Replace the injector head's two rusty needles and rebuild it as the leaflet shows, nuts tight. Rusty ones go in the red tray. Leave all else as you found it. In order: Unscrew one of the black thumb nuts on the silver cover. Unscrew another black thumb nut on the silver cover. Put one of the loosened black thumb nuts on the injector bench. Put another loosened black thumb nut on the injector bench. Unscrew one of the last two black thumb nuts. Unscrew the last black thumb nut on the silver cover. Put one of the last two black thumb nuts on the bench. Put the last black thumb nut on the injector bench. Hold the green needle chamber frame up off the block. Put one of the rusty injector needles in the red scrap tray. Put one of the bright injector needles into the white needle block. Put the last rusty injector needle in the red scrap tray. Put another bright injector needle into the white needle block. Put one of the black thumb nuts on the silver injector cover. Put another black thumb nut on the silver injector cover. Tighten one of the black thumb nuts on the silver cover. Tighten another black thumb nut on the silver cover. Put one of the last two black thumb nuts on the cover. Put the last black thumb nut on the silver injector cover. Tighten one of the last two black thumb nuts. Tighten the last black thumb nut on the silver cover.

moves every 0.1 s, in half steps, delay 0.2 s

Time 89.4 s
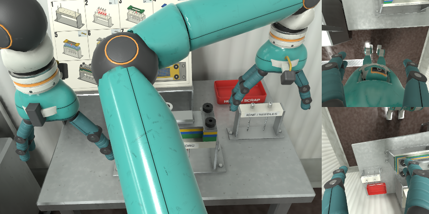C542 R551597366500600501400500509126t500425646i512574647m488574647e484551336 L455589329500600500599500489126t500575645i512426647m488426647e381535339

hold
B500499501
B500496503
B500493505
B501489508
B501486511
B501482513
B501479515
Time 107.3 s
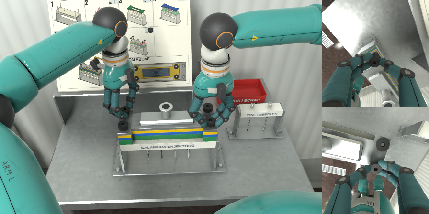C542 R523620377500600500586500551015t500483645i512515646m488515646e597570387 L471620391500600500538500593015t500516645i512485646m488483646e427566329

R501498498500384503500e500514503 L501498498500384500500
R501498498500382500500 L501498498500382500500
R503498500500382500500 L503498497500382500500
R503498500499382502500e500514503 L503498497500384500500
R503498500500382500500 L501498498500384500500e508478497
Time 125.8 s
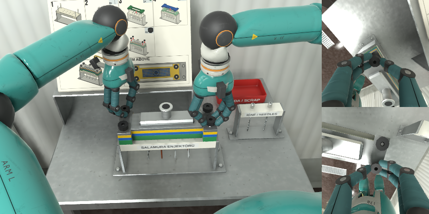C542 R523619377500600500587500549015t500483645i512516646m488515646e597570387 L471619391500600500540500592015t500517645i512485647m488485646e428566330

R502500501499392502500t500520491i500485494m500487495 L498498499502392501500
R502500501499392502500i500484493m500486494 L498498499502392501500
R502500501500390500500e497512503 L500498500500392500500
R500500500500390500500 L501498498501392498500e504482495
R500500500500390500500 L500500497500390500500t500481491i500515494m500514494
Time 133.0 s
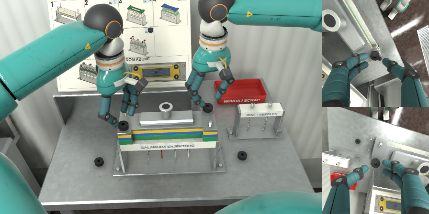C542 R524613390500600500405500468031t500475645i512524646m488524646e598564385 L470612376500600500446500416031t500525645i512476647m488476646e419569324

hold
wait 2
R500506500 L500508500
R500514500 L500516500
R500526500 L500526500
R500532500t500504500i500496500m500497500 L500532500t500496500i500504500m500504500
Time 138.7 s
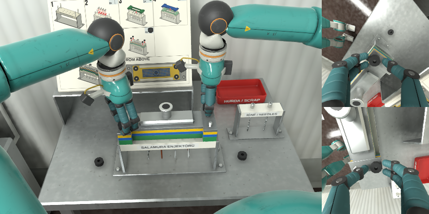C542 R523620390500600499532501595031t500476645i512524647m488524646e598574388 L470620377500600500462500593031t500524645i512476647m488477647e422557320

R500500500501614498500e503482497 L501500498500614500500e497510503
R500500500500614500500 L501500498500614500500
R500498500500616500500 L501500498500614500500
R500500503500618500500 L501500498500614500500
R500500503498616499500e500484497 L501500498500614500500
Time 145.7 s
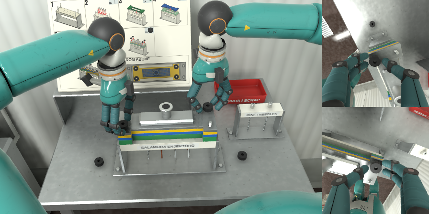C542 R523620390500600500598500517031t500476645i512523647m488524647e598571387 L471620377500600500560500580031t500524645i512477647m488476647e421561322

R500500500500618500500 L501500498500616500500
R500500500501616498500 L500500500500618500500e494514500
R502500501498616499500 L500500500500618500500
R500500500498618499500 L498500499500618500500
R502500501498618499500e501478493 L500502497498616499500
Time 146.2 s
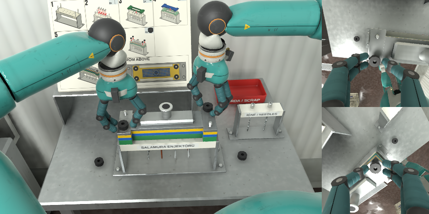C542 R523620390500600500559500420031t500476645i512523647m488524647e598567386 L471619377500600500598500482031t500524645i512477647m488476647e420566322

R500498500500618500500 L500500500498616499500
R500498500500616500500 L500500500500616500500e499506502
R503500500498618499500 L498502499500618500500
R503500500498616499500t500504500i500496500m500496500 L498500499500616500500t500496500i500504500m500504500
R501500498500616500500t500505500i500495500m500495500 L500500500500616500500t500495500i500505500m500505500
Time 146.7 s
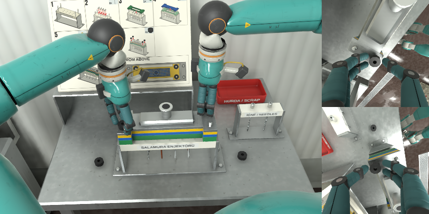C542 R524620390500600500453500412031t500476645i512523647m488524647e599562384 L470620376500600500528500404031t500524645i512477647m488476647e419569323

R498500499500608500500i500495500m500495500e499478492 L500500500500608500500t500495500m500505500
R498500499498570499500t500505500i500495500m500495500 L499500502500570500500t500495500i500505500m500505500
R500500500498526499500t500500501i500495500m500495500 L499498502500526500500t500500501i500505500m500505500
R500500500500504500500t500499500i500495500m500495500 L499500502t500501500i500505500m500502500
R500500500500490500500t500502500i500499500m500499500 L500500500500490500500t500498499i500501500
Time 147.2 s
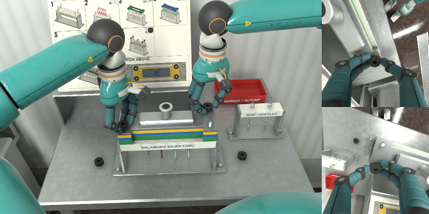C542 R524620390500600500405500468020t500480646i512517647m488517647e599559383 L470620377500600500454500411020t500520646i512483647m488482647e418572324

R500500500500448500500t500511497i500494498m500494498 L500500500500448500500t500489496i500505498m500506498
R500500500502406501500t500519492i500489495m500489495 L500500500500406500500t500481493i500510496m500513495e501484496
R500500500502386501500t500520491i500486494m500486494 L500500500500386500500t500477490i500515494m500518493
R498500499500382500500t500516493i500489495m500488495 L500500500500382500500i500515494
R498500499500382500500t500517492i500488495m500487494 L500498500500382500500m500517493
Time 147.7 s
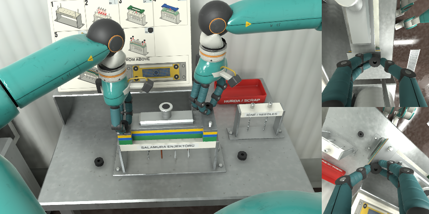C542 R524620390500600500440500420016t500483645i512515646m488516646e599561384 L471620377500600500512500401016t500517645i512485646m488484647e419570323

R498498499500384500500t500520491i500487495m500485494 L500498500500382500500e503482497
R498498499502382501500t500521490i500486494 L500498500500382500500i500515494
R498498499502382501500e500510503 L500498500500382500500
R497498497500382500500 L499498502500382500500e504480495
R498498496500382500500 L499498502500384500500
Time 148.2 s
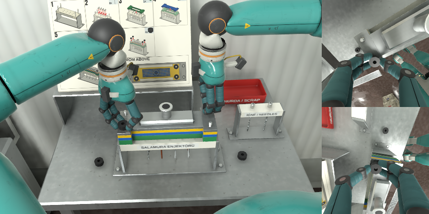C542 R523620391500600500545500411015t500483645i512514646m488515646e599566385 L471620377500600500594500467015t500517645i512485646m488484647e419567323

R500498497500382503500 L500500500502384501500
R498498496502384501500 L500498500502384501500
R498498496500384500500 L500498500500382500500e507482498
R501498496500384500500 L500498500500382500500
R501498496500384500500e500510503 L498498499500384500500
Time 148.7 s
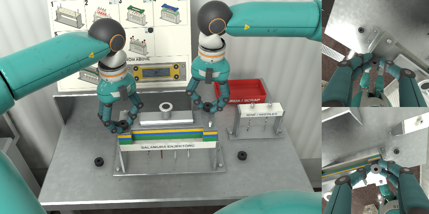C542 R523620390500600500600500501015t500483645i512515646m488515646e598570387 L471620377500600500571500570015t500517645i512485646m488484646e420562322

R501498496500382500500 L498498499500384500500
R503498497499382502500 L498498499500384500500e505480494
R503498497500382503500 L500498500500382500500
R503498497502382501500 L500498500500382500500
R503500497500382500500e499508502 L500498500500382500500
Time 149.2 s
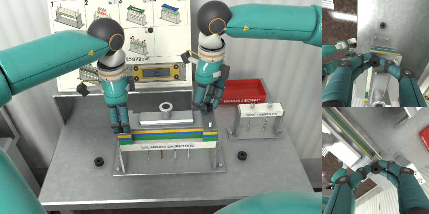C542 R523619390500600500544500590015t500483645i512515646m488515646e598573388 L470620377500600500469500595015t500517645i512485646m488484647e422557320

R503498500500384500500 L500498500500384500500
R503498500500384500500 L501498498502384501500
R503498500500382500500 L501498498502382501500e511476493
R503498500499384502500 L500498500500384500500
R503498500499384502500e499508502 L500498500500384500500
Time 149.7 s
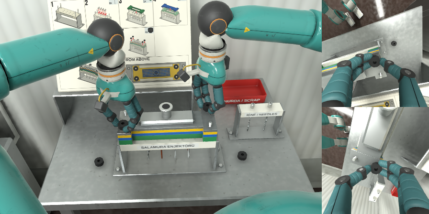C542 R524619390500600500439500579015t500483645i512515646m488516646e597577388 L470620377500600500401500514015t500517645i512485646m488484646e424552319

R502500501500392500500t500515494i500489496m500488495 L500498500500392500500t500484493i500512495m500513495
R500500500500430500500t500505498i500496499m500496499 L500498500500430500500t500495498i500504499m500505499
R500498500500474500500t500499500i500501500m500501500 L500498500500474500500t500501500i500499500m500499500
Rt500498500i500502500m500502500 Lt500502500i500498500m500498500
Rt500497500i500503500m500503500 L500500500500500500500t500502500i500497500m500497500
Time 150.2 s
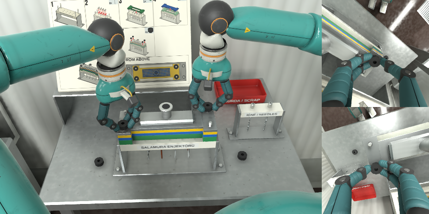C542 R524619390500600500401500515017t500482645i512516646m488517646e597579389 L470619377500600500418500443018t500519645i512485647m488483647e426548318

Rt500496500i500504500m500504500 Lt500503500i500496500m500496500
Rt500495500i500506500m500506500 L500500500t500505500i500493500m500495500
Rt500497500 Lt500504500
Rt500498500m500503500 Li500496500
R500500500500508500500 L500500500500508500500i500499500
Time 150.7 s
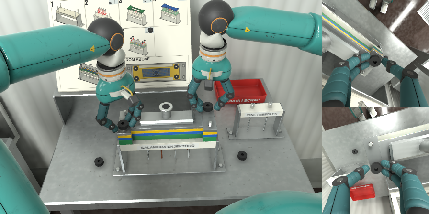C542 R524619390500600500401500516029t500476645i512522646m488523647e597579389 L470619377500600500418500442029t500524646i512478647m488477647e426548318

R500500500500548500500 L500500500500550500500e499504502
R500500500500592500500 L499500502500594500500
R501500498498612499500 L499500502500612500500
R498500499498616499500e503484497 L499500502500616500500
R498500499500618500500 L500500500500618500500
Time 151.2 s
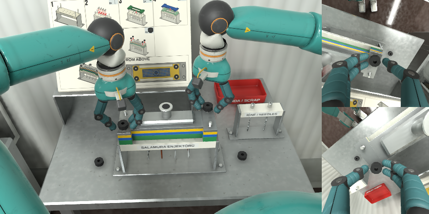C542 R524619390500600500426500567031t500476645i512523646m488524647e597578388 L470619377500600500400500497031t500525646i512476647m488476647e424551319

R498500499501618498500 L502500501500616500500
R498500499498618499500 L502502501500618500500e495516506
R497500500500618500500 L502500501500618500500
R499500502500618500500 L503500500500618500500
R500500500498616499500e503486497 L501502498500618500500
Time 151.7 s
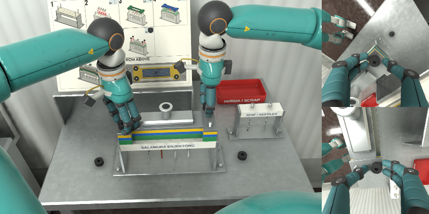C542 R523619390500600500528500596031t500476645i512523646m488524647e598574388 L470619377500600500454500589031t500525646i512476647m488476647e422556320

R499498502500618500500 L500500500500618500500e495516503
R499500502500616500500 L500500500500616500500
R500500500500618500500 L503498500500618500500
R502500501498618499500 L501502498500618500500e498516506
R500498503498616499500e498484496 L500500500500616500500
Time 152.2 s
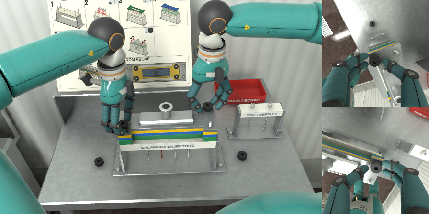C542 R523619390500600500599500517031t500476645i512523646m488524647e598571387 L471619377500600500559500580031t500525646i512476647m488476647e421562322

R499500502498616499500 L500500500500616500500
R500500500500616500500 L501500498500618500500
R502502501501618498500e502482494 L500502497500618500500
R502500501498616499500 L500500500500616500500
R500498500498616499500 L498500499500616500500e497510503
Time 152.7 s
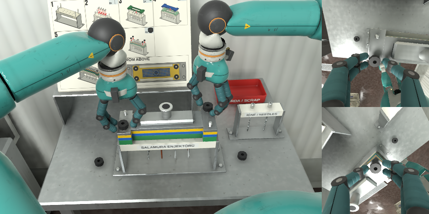C542 R523619390500600500559500419031t500476645i512523646m488524647e598566386 L471619377500600500598500482031t500525646i512476647m488476647e419566322

R501500498498616499500 L500500500498616499500
R501500498500616500500 L500498500500618500500
R502500501500616500500e501480493 L498500499500616500500
R500498500498618499500t500504500i500496500m500496500 L498502499500616500500t500495500i500504500m500505500
R500500497498618499500m500495500 L500500500500618500500i500505500m500506500
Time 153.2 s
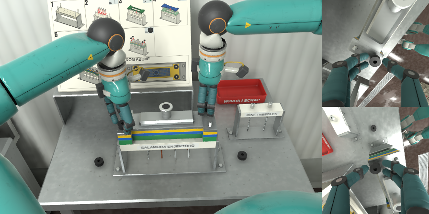C542 R524619390500600500454500411031t500476645i512523646m488524647e599562384 L471619377500600500527500404031t500525646i512476647m488476647e419570323

R501502498500608500500t500504500i500496500m500495500 L500502500500610500500t500495500i500505500m500506500e499508502
R500500500500568500500t500504500i500496500m500495500 L499500502500568500500t500495500i500505500m500506500
R500498500500526500500t500499500i500496500m500495500 L498498499500526500500t500499500i500505500m500506500
R500500500500504500500t500499500i500496500m500495500 L500498500500504500500i500505500m500501500
R500500500500490500500i500495500m500499500 L500500500500490500500t500495498i500503499m500505498
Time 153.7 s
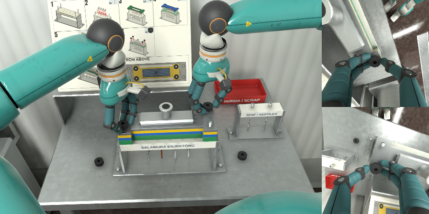C542 R524619390500600500405500467021t500479646i512518646m488518647e599560383 L470619376500600500454500411020t500520646i512482647m488483648e418572324

R500500500500448500500t500501500i500499500m500499500 L500500500500448500500t500486495i500508497m500511496
R500500500500406500500t500509497i500495498m500493497e496510505 L500500500500406500500t500479491i500514494m500517493
R500500500500386500500t500517494i500489495m500487495 L500500500500386500500
R500500500502384501500t500521491i500485494m500483493 L500498500500384500500t500483493i500511496m500515494
R500500500502384501500e499512504 L500498500500384500500t500481492i500512495m500516493e503482497
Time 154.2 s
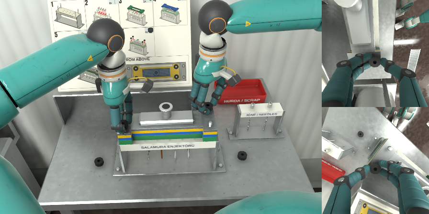C542 R524619390500600500440500420017t500481645i512515646m488515646e599562384 L471620377500600500512500401017t500518645i512485646m488484647e419571323

R498498499500382500500m500483493 L500498500500382500500t500479491i500513495m500518493
R498498499500382500500i500486495 L500498500500382500500i500514494m500519492
R498498499502384501500 L500498500500384500500e505482497
R498498499502384501500 L500498500500384500500t500479490
R498498499502382501500e497510503 L500498500500382500500
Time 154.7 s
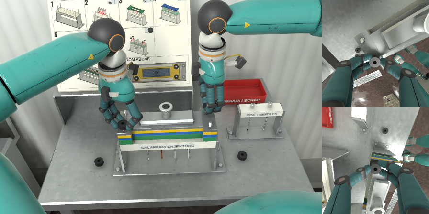C542 R524619390500600500545500411015t500482645i512514646m488514646e599566385 L471620377500600500594500466016t500518645i512485646m488484647e419566323

R498500499500384500500 L500498500500382500500
R497500497500384500500 L500498500500384500500
R498498496500382503500 L500498500500384500500e505482497
R500498497500382503500 L500498500500382500500
R500500497500382500500e497510503 L500498500500382500500
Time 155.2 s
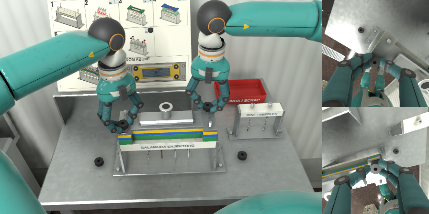C542 R523619390500600500600500501015t500482645i512514646m488514646e598570387 L471620377500600499572500569016t500518645i512485646m488484647e420562322

R498500496500382500500 L498498499500382500500
R501498496499384502500 L500498500502384501500e505480494
R501498496499382502500 L500498500502382501500
R501500496502382501500e500510503 L500498500500382500500e508476494
R501500496502382501500 L500498500500384500500
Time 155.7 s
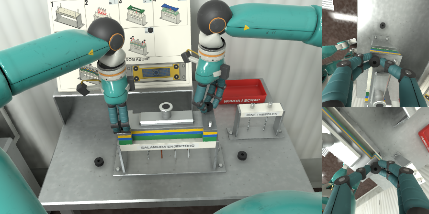C542 R523619390500600500543500590015t500482645i512514646m488514646e597574388 L470619377500600500470500595016t500518645i512485646m488483647e422558320

R503498497499382502500 L500498500502384501500
R503500497498384499500 L500498500502384501500
R503500497500382500500e499508502 L500498500500382500500
R501500498500382500500 L500498500500382500500
R503500500500382500500 L500498500502382501500e514472493
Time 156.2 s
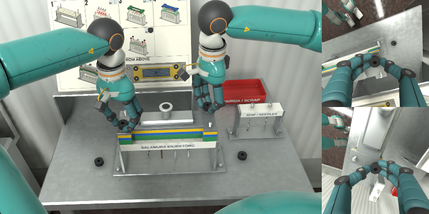C542 R523619390500600500439499579015t500482645i512514646m488515646e597577388 L470619377500600499401500516016t500518645i512485646m488483647e424552319

R503500500500390500500t500514494i500489495m500487495 L500498500502390501500t500484494i500511496m500515494
R503500500500432500500t500505499i500496499m500496499 L500498500500432500500t500495498i500504499m500505498
R501500498498474499500t500499500i500501500m500501500 L499498502500474500500t500501500i500499500m500499500
Rt500498500i500502500m500502500 L499498502t500502500i500498500m500498500
Rt500497500i500503500m500503500 Lt500503500i500497500m500497500
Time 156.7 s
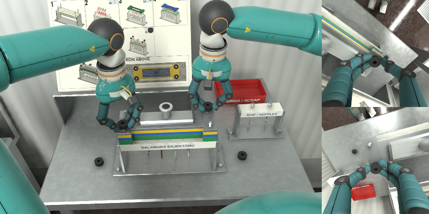C542 R524619390500600500401500515017t500481645i512515646m488516647e597579389 L470619376500600500418500443019t500519645i512484646m488482647e426548318

Rt500496500i500504500m500503500 Lt500503500i500496500m500496500
Rt500495500i500507500m500507500 Lt500505500i500494500m500495500
Rt500498500m500507499 Lt500503500
Rt500499500 Li500497500m500498499
R502500501500508500500m500501500 L500500500500508500500
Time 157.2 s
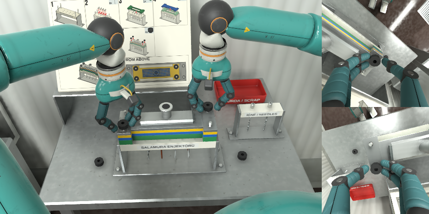C542 R524619390500600500401500515029t500476645i512522646m488523647e597579389 L470619377500600500418500443030t500525646i512478647m488477647e426548318

R500500500500546500500 L500500500500546500500
R500500500500586500500 L500500500500586500500
R500498500501604498500e503482497 L500500500500602500500
R500500500500608497500 L499502502500606500500
R498500499500608500500 L500500500500608500500
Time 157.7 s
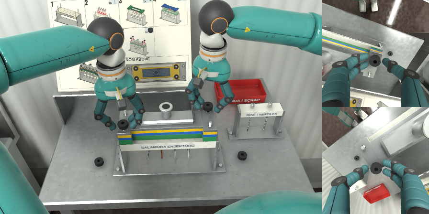C542 R524619390500600500423500564031t500476645i512524646m488524646e597577388 L470619377500600500400500494031t500525646i512477647m488476646e424551318

R498500499500608500500 L502500501500608500500e498512506
R498498499500608500500 L502500501500608500500
R500500500500608500500e503486497 L502500501500608500500
R499500502500608500500 L500500500500608500500
R497500500500608500500 L502500501500608500500
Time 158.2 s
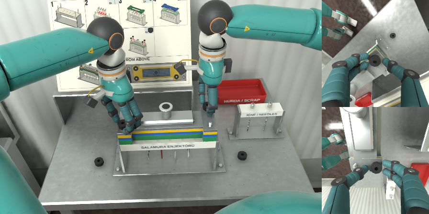C542 R524619390500600500515500599031t500476645i512524646m488524647e598574388 L470619377500600500443500582031t500525646i512477647m488476646e422556320

R500500500500608500500e501482496 L500500500500606500500
R500500500498608499500 L500502500500608500500
R499498502500608500500 L501500498500608500500
R499500502500610500500 L503500500500608500500e499510504
R500500500500608500500 L501500498500608500500
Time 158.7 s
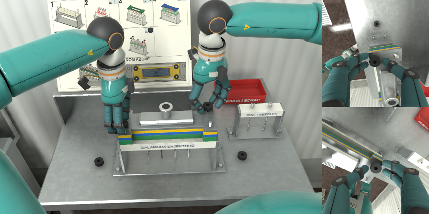C542 R523619390500600500592500538031t500476645i512524646m488524647e598571387 L471619377500600500540500591031t500525646i512477647m488476646e421561321

R500500500500608500500 L501500498500606500500
R502502501498608499500 L500502500500606500500
R500500503498608499500e501486496 L500500500500608500500
R499500502500608500500 L501500498500610500500
R500498500500608500500t500503500i500496500m500496500 L500500497500608500500t500496500i500504500m500504500e496510502
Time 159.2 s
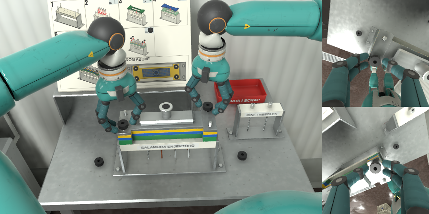C542 R523619390500600500580500440031t500476645i512524646m488524647e598568386 L471619377500600500599500513031t500525646i512477647m488476646e420565322

R503500500498608499500t500504500m500495500 L500500500500606500500t500495500i500505500
R502500501498600499500i500496500m500495500 L500500500500600500500t500495500i500505500m500504500
R500500500500564500500t500504500i500496500m500495500 L500502500500564500500t500495500i500505500m500504500
R500500500500524500500t500499500i500496500m500495500 L500500500500522500500t500495500i500505500m500504500
Ri500496500m500495500 Lt500499500i500505500m500504500
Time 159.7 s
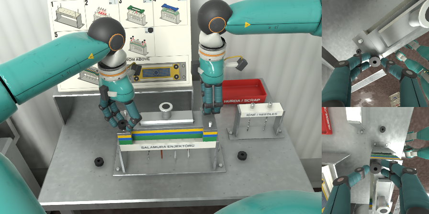C542 R523619390500600500504500400023t500479645i512519646m488519647e599565385 L471619377500600500573500431021t500520646i512482647m488481646e419568323

R501500498500490500500i500496500m500499500 L500500500500490500500t500498499i500501500m500501500
R500500500500452500500i500496500m500501500e498496499 L500500500500452500500t500491497i500506498m500506498e500488497
R499500502502412501500i500495500 L500500500500414500500t500482493i500512495m500512496
R499498502502394501500t500504499i500497499m500496499 L500500500500396500500
R500500500500394500500t500512496i500490496m500489496 L499500502500394500500t500484493i500512495m500511496
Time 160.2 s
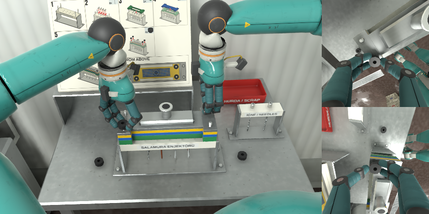C542 R523619390500600500536500407022t500478645i512516647m488517647e599565385 L471619377500600500591500459017t500517646i512484647m488483646e419567323

R498500499500392500500t500519493i500485494m500484494 L499498502500392500500t500483492i500514494m500512495e502482494
R498500499502392501500i500486494 L499498502500392500500t500482492m500513495
R498500499502390501500t500513495i500489495m500489496 L497500500500392500500t500481491i500515494m500514495
R498500499500392500500t500515494i500487495m500487495 L498498499500392500500t500480490m500514494e502484494
R498500499500392500500t500517493i500486494m500486494e500510503 L498498499500392500500
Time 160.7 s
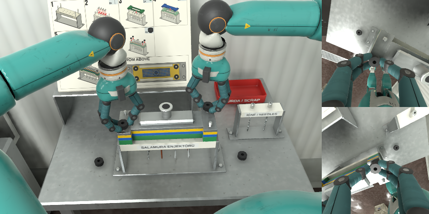C542 R523619390500600500598500483016t500481644i512514646m488514646e598569386 L471619377500600500583500556015t500517645i512485646m488484646e420563322

R500498497502392501500t500518492i500485494m500485494 L498498499500392500500
R500498497502392501500 L498498499500392500500
R500500497500392500500 L498498499500394500500
R500500497500392500500e499508502 L498498499500392500500e507480495
R500500497499392502500 L500498497500392500500
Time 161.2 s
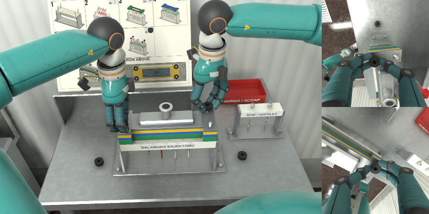C542 R523619390500600500566500575015t500482644i512514646m488514646e598573387 L470619377500600500496500600015t500516645i512485646m488484646e421559321

R501498496499392502500 L500498497500392500500
R501498496500392500500 L501498498500394500500
R503500497500390500500 L501500498500392500500e511478496
R503500497500390500500e499508502 L501500498500392500500
R503500497500392500500 L501498498500392500500
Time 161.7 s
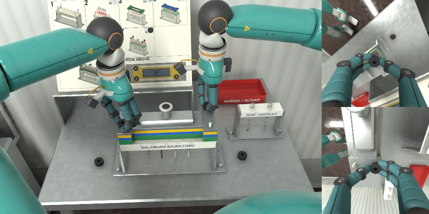C542 R523619390500600500470500595015t500482644i512514646m488514646e597576388 L470619377500600500412500548015t500516645i512484646m488484646e423554319

R501500498500392500500 L501498498500394500500
R501500498500392500500 L501500498500394500500t500481491i500516493
R503498500500400500500e499508502 L500498500500400500500
R503496500498438499500 L500494500500438500500
R501494498498478499500 L502492501500478500500
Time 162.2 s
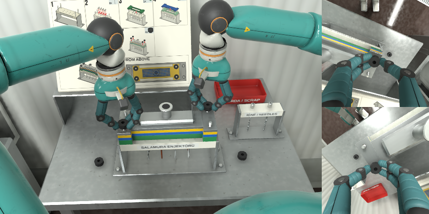C542 R524619390500600500403499526015t500482644i512514646m488514646e597579389 L470619377500600500412500453015t500516645i512485646m488484646e425549318

R501496498 L500494500500496500500
R501498498500500500500
hold
hold
R512486492500510500500 L494488508500508500500
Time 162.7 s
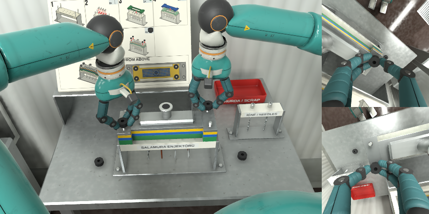C542 R524618390500600500401500516015t500482644i512514646m488514646e597579389 L470618377500600500417500444015t500516645i512485646m488484646e426548318

R524476481500524500500 L481478516500520500500
R555480457498550499500 L453480536500544500500
R579490438498576499500t500511496i500489496m500488496e579474475 L429492558500570500500
R585496434498588499500i500488495m500488495e591470467 L420500566500582500500
R581502435498590499500t500513495i500487495m500486495e585474462 L423506563502584501500
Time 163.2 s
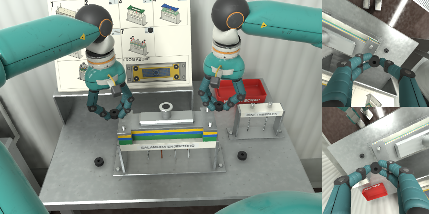C542 R534614381500600500413500549015t500482644i512514646m488515646e607575385 L461614385501600500404501474015t500516645i512485646m488484646e425552319

R565524445498594499500t500516493i500486494m500485494e571488466 L437528552500590503500
R547548461498600499500t500517493i500485494m500485494e552498473 L456548536502596501500
R525576480498606499500e532514488 L478578520500600500500
R508592494500612500500e517524499 L491592511502606501500
R501604498498612499500e503536505 L499608502502608501500e491532508
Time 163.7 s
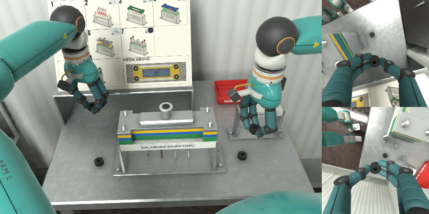C542 R550624369500600501487499599015t500482644i512514646m488514646e624573377 L446624397501600500418501557015t500516645i512485646m488484646e424563326

R500606500498612499500 L500608500500608500500
R500604500500612500500 L503604500500606500500e488568508
R500600500502606501500 L501602498500598500500
R500582500502578501500 L500580500500570500500
R501560498500550500500 L500554500503542500500
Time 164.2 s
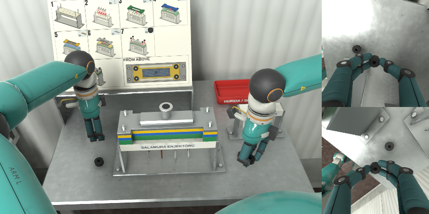C542 R550653369500600499579500561015t500482644i512514646m488514646e623585380 L446654397500600499503501600015t500516645i512485646m488484646e422579329

R500534500500524500500 L500530500503518500500
R500518500t500511495i500491496m500490496 L498516499500504500500t500486494i500512495m500511496
Rt500504499i500497499m500496499 L500508500t500495499i500504499m500504499
R500502500500498500500t500499500i500501500m500501500 L500502500500498500500t500501500i500499500m500499500
Rt500498500i500502500m500502500 Lt500502500i500498500m500498500
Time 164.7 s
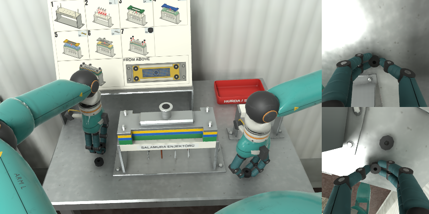C542 R550662369500600499591500541016t500481644i512514646m488514646e623590381 L446662398500600500522500598016t500517645i512484646m488483646e422584330

R500502500500498500500t500497500i500503500m500503500 L500500500500498500500t500503500i500497500m500497500
Rt500496500i500504500m500504500 Lt500504500i500496500m500496500
Rt500495500i500508500m500508500 Lt500505500i500494500m500494500
Rt500498500 Lm500496500
Rm500504500 Li500497500
